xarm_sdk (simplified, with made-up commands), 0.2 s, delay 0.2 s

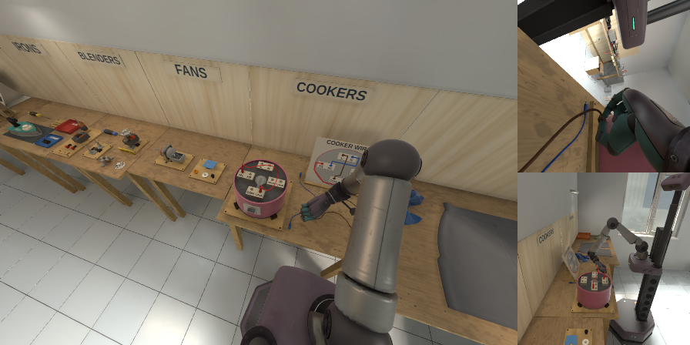R 398 164 70, -7 60 -80, -96 19 23, 1, tips 18 34 106, 18 56 108, 7 44 63, -10 41 57, -21 41 51. Base. Camera 10 188 795, 55 28 -78, 45 -89 0
arm.set_servo_cartesian([398.2, 164.3, 69.6, 164.2, 33.9, -110.3])
arm.set_gripper_position(9)
arm.move_thumb(17.7, 34.5, 105.8)
arm.move_index(18.5, 56.5, 108.0)
arm.move_middle(6.8, 44.4, 63.2)
arm.move_ring(-10.2, 41.4, 56.6)
arm.move_little(-21.5, 40.8, 51.5)
base.move(0.0, 0.0, 0.0)

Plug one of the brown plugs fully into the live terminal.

arm.set_servo_cartesian([419.0, 187.9, 140.0, 154.6, 21.5, -128.3])
arm.set_gripper_position(0)
arm.move_thumb(17.7, 40.5, 102.9)
arm.move_index(20.0, 49.0, 103.5)
arm.move_middle(6.8, 44.9, 63.1)
arm.move_ring(-10.1, 42.9, 55.6)
arm.move_little(-21.1, 40.8, 51.2)
base.move(0.0, -0.1, 0.0)
